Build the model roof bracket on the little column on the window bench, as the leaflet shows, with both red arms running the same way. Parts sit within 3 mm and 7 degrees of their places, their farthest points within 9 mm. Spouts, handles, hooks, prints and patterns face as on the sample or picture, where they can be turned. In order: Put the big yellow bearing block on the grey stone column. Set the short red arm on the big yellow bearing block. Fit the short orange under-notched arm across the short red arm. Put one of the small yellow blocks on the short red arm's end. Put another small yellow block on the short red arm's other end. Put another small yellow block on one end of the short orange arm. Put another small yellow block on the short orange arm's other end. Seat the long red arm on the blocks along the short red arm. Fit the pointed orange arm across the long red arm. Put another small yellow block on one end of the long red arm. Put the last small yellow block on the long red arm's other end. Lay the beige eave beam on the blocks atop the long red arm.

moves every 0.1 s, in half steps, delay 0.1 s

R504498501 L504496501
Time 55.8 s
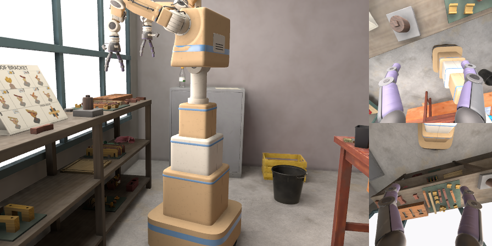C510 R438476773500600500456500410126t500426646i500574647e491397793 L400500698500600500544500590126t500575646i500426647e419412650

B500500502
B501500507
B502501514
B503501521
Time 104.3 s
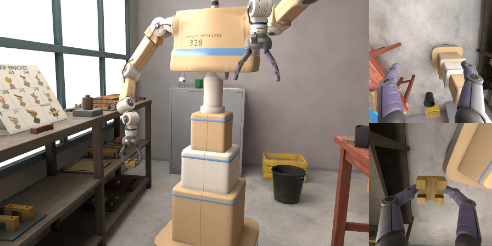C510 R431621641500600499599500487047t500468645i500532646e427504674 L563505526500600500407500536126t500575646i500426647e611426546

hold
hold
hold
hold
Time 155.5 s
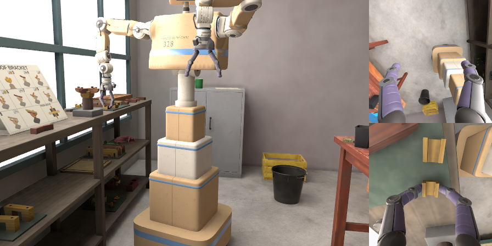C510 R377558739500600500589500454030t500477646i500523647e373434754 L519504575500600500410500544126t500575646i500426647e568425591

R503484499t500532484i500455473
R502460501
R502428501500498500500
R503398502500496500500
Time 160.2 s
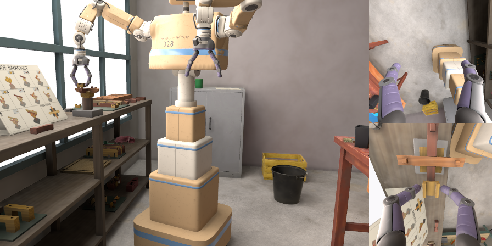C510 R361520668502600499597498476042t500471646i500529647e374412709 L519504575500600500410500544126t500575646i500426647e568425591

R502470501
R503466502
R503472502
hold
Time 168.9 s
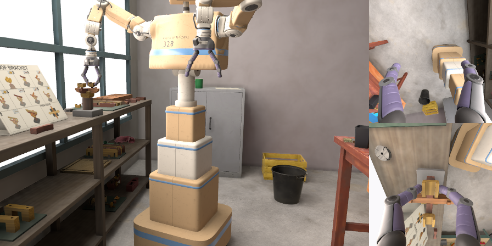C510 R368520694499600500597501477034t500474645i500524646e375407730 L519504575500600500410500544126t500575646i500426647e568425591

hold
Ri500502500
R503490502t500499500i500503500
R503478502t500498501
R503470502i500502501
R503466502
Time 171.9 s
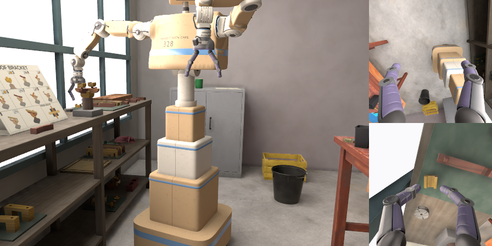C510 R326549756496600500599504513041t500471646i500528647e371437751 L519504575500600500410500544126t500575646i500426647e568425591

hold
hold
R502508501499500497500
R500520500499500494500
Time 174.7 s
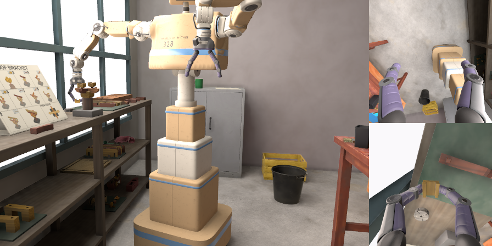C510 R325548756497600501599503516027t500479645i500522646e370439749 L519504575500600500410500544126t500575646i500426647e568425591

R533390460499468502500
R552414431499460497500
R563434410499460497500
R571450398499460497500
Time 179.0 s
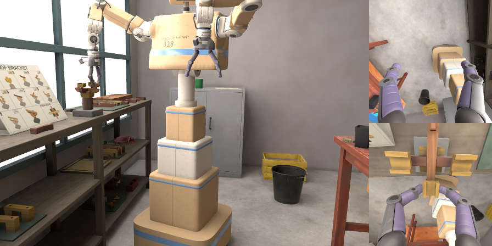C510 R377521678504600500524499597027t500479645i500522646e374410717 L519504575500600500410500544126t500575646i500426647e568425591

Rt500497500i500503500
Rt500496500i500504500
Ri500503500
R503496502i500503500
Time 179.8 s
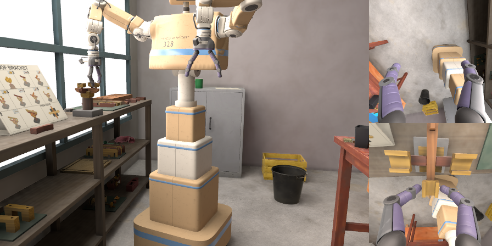C510 R377521678504600500524499597039t500472646i500528646e374410717 L519504575500600500410500544126t500575646i500426647e568425591

R503468502
R503468502
R502478501
hold
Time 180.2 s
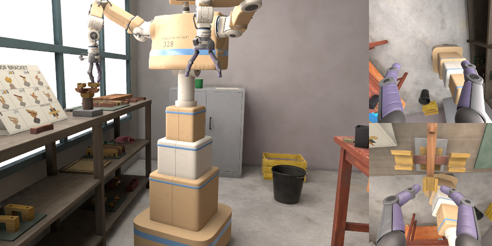C510 R377515678503600500524499597041t500471646i500529646e375407719 L519504575500600500410500544126t500575646i500426647e568425591

hold
hold
R501474506500510500500
R499454516499524502500t500503500i500494499
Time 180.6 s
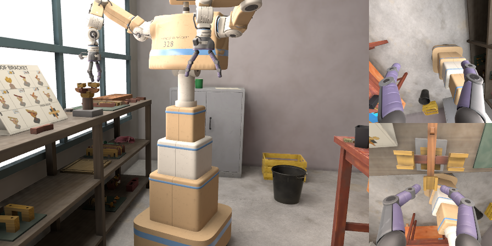C510 R377514678504600500524499597041t500471646i500529646e376406719 L519504575500600500410500544126t500575646i500426647e568425591

R494454549499540502500t500499500i500500501
R489472583499550502500t500504499i500494499
R484502609499552502500t500499500i500502500
R482528619498550503500i500502500e509534606
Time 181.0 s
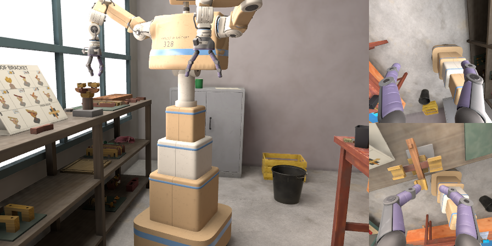C510 R375507693502600497555501583035t500473645i500525646e378407741 L519504575500600500410500544126t500575646i500426647e568425591

R482542619501548503500t500498501e520520590
R482544622501548503500e532504576
R484544623501546503500
R486542624502546504500
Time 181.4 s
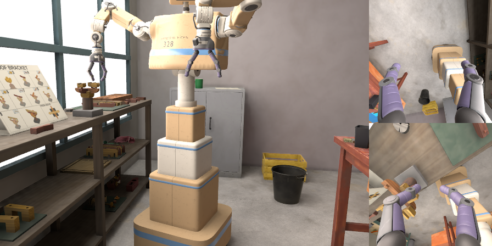C510 R371516714500600496578503563040t500471646i500528646e382409755 L519504575500600500410500544126t500575646i500426647e568425591

R494542623502546504500
R500544624502548504500
R513544623501548503500
R524542621501548503500
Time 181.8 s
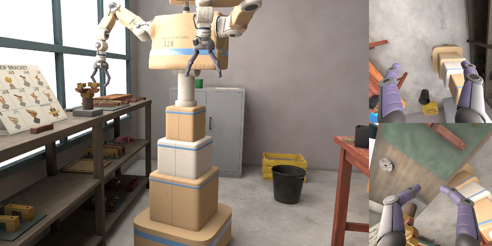C510 R369525739497600497594504534040t500471646i500528646e389408765 L519504575500600500410500544126t500575646i500426647e568425591

R532542619502546504500
R535544618502546504500
R537544619502546504500
R538544618503546502500e523534539
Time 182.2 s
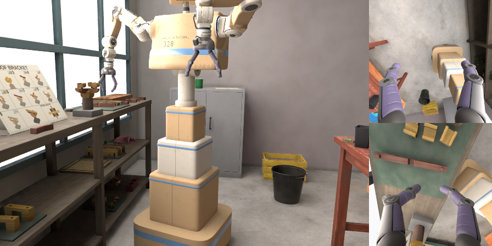C510 R375535763493600498600507501040t500471646i500528646e395411772 L519504575500600500410500544126t500575646i500426647e568425591

R535544611503544502500
R533542600502540501500
R525538576502530501500
R518534550502520501500
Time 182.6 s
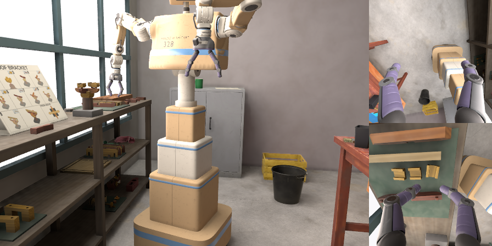C510 R381544785492600501596508472040t500471646i500528646e399418780 L519504575500600500410500544126t500575646i500426647e568425591

R511520524
hold
hold
hold
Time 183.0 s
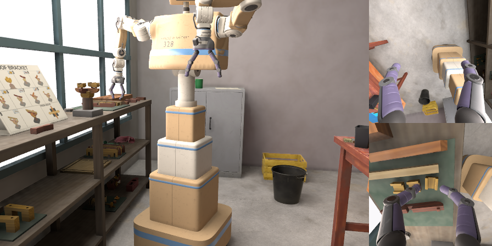C510 R382548789492600502594508466040t500471646i500528646e399423782 L519504575500600500410500544126t500575646i500426647e568425591

hold
R503508502
R503520502
R503528502
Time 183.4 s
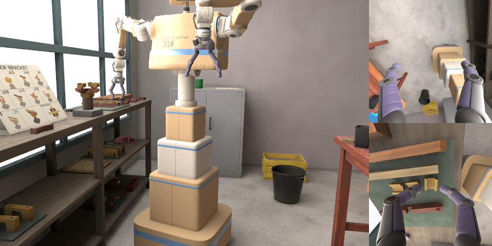C510 R383550789492600502594508466040t500471646i500528646e399424782 L519504575500600500410500544126t500575646i500426647e568425591

R502530504e517534521
R502528504e539534532
R505520503e538534530
R504510501e521522516
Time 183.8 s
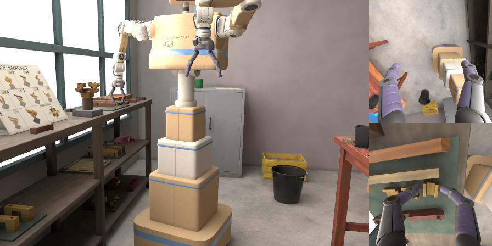C510 R383556790492600502594508466040t500471646i500528646e402431786 L519504575500600500410500544126t500575646i500426647e568425591

hold
hold
hold
hold
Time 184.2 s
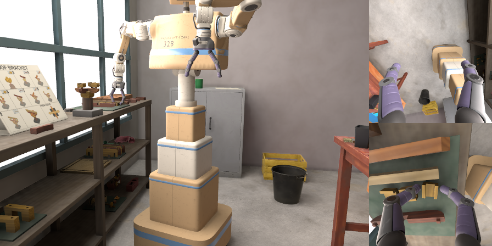C510 R383557790492600503594508466040t500471646i500528646e405433788 L519504575500600500410500544126t500575646i500426647e568425591

hold
R504496501
hold
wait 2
Rt500511500i500490500
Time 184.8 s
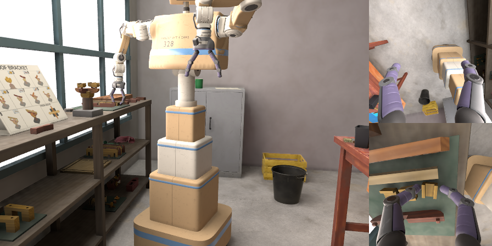C510 R383557790492600503594508466040t500471646i500528646e405433788 L519504575500600500410500544126t500575646i500426647e568425591

Rt500508498i500488497
Rt500504500i500497500
Rt500509497i500488496
Rt500522492i500471488
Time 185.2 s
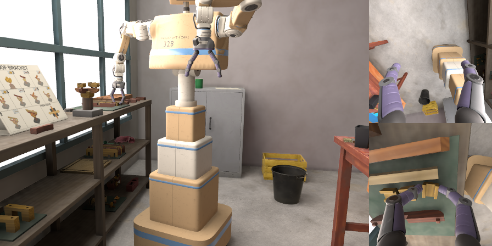C510 R383557790492600503594508466031t500476646i500524646e405433788 L519504575500600500410500544126t500575646i500426647e568425591

Rt500532484i500456475
R501486498t500531484i500455474
R501464496500502500500t500531484
R493442481500510500500
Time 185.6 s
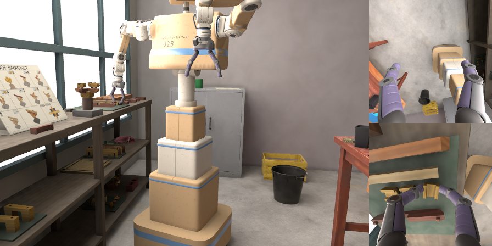C510 R383556789492600503594508466027t500479645i500523646e405433788 L519504575500600500410500544126t500575646i500426647e568425591

R479430455500520500500t500530485
R463434428500530500500
R454446410500538500500
R448458397500542500500e459492471
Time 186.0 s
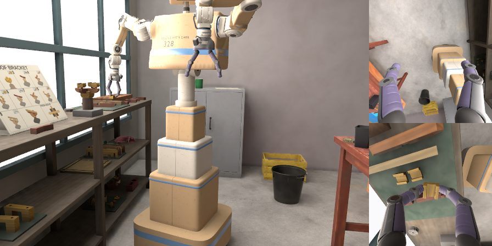C510 R377543779493600504587509452027t500479645i500523646e404422785 L519504575500600500410500544126t500575646i500426647e568425591

R444462392500546500500
R444462395500546500500
R446464393498546499500
R449464391499546502500
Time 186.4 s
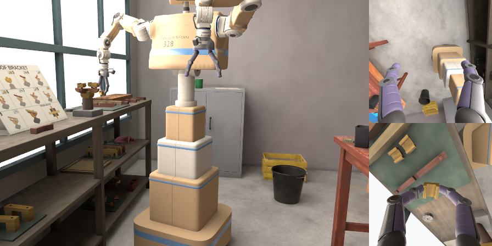C510 R365535757495600507568509427027t500479645i500523646e394421778 L519504575500600500410500544126t500575646i500426647e568425591

R456462388499546502500
R465462384500546500500e442548453
R475462384500546500500e442552446
R486466400499540502500e452538442
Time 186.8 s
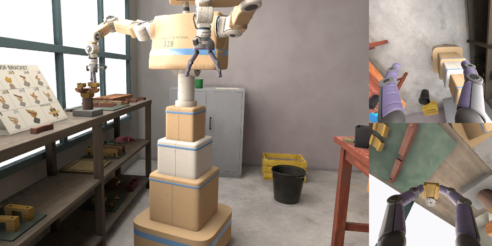C510 R357528733497600508540508409027t500479645i500523646e383428768 L519504575500600500410500544126t500575646i500426647e568425591

R496476433500528500500e466524454
R501484455500518500500e475522465
R501486462499514502500e481520474
R501486462499514502500e482520469
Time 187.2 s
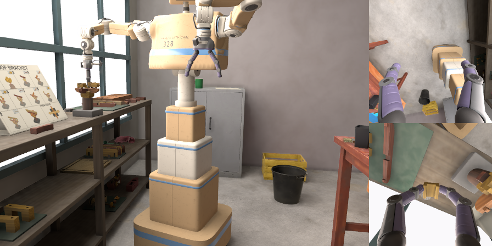C510 R355524719498600508522508403027t500479645i500523646e375434759 L519504575500600500410500544126t500575646i500426647e568425591

R500486464500514500500e482516465
R500486464500514500500e483508467
R501488465500514500500e485500469
R500486464499514502500e487490465
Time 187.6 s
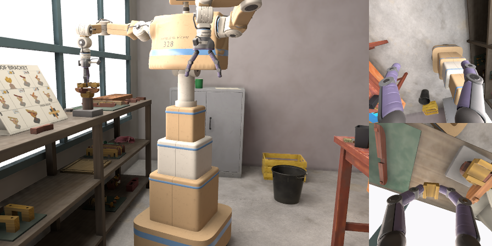C510 R354521711499600509512509401027t500479645i500523646e372436753 L519504575500600500410500544126t500575646i500426647e568425591

R500486467499512502500e490482465
R501484465497512501500i500455473e493464460
R502484463498514499500e495452456
R503484462498514499500e498450448
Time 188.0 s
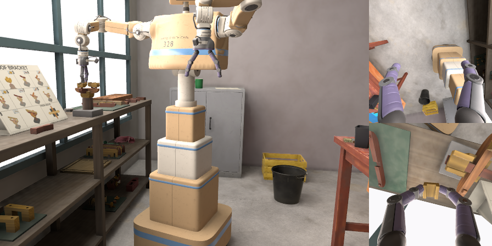C510 R354519704500600509502509400027t500479645i500523646e370432746 L519504575500600500410500544126t500575646i500426647e568425591

R501482448500520500500e500444433
R498476422499530502500e502444408
R499480418497530501500
R500494433498524499500
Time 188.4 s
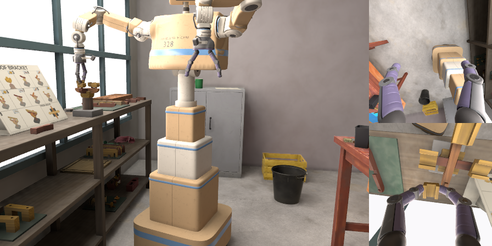C510 R353516691501600509485509402027t500479645i500523646e369421732 L519504575500600500410500544126t500575646i500426647e568425591

R501502465498514499500
R502500487
hold
hold
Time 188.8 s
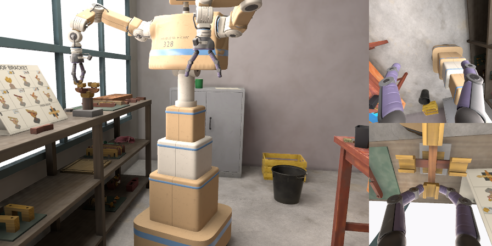C510 R353516684502600508477509403027t500479645i500523646e370419722 L519504575500600500410500544126t500575646i500426647e568425591

hold
R503500502496498502500
R505502503495498504500
R504504505494496506500
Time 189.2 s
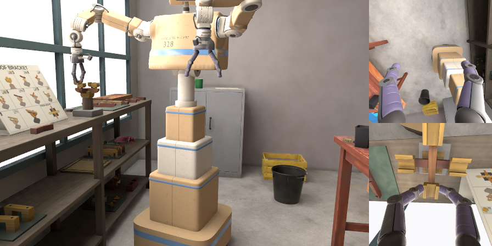C510 R353517684501600507477507403027t500479645i500523646e369419723 L519504575500600500410500544126t500575646i500426647e568425591

R504502505495496504500
R504502505496498502500
R503504502
R502504501
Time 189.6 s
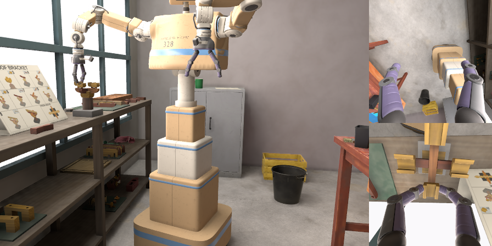C510 R354518684499600503479503402027t500479645i500523646e369420727 L519504575500600500410500544126t500575646i500426647e568425591

R502502501
R503500502
R503500502
R503500502
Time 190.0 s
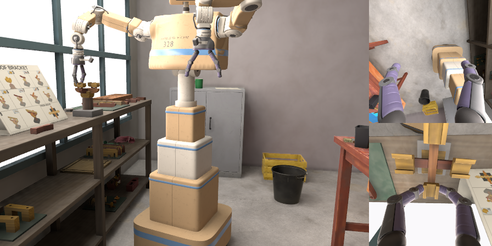C510 R353519684499600503479503402027t500479645i500523646e369421727 L519504575500600500410500544126t500575646i500426647e568425591

R503500502
hold
hold
hold
